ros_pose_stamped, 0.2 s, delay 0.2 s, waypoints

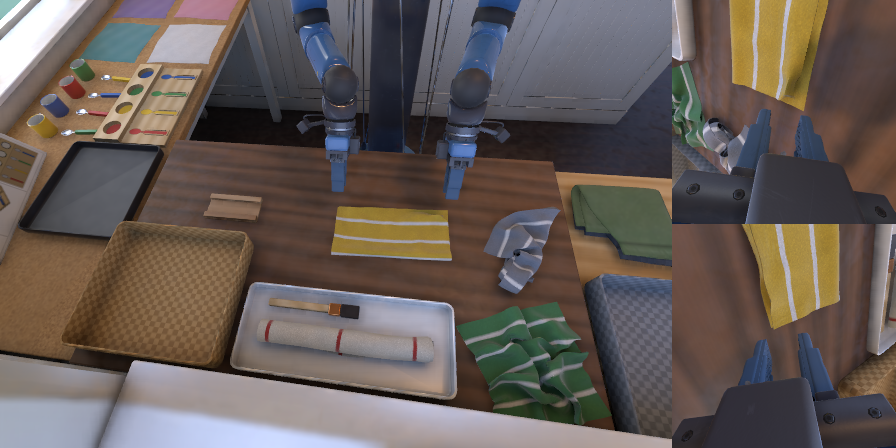R 450 -115 889, 55 1 -84, 84 0 55, 30. L 450 149 890, 55 0 -84, -84 0 -55, 28. Base. Camera 916 -19 1540, -47 -12 -87, -13 99 -6
right_pose: {position: {x: 0.4499, y: -0.1151, z: 0.8890}, orientation: {x: 0.677, y: 0.677, z: 0.207, w: 0.198}}
right_gripper: {position: 0.0299}
left_pose: {position: {x: 0.4495, y: 0.1489, z: 0.8899}, orientation: {x: -0.676, y: 0.679, z: -0.200, w: 0.204}}
left_gripper: {position: 0.0282}
base: {forward: 0.0000, left: 0.0000, turn_left: 0.000}

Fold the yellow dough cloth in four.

right_pose: {position: {x: 0.4484, y: -0.1170, z: 0.8956}, orientation: {x: 0.679, y: 0.680, z: 0.199, w: 0.192}}
left_pose: {position: {x: 0.4475, y: 0.1504, z: 0.8954}, orientation: {x: -0.677, y: 0.679, z: -0.199, w: 0.204}}
left_gripper: {position: 0.0312}
base: {forward: -0.0001, left: 0.0001, turn_left: 0.000}
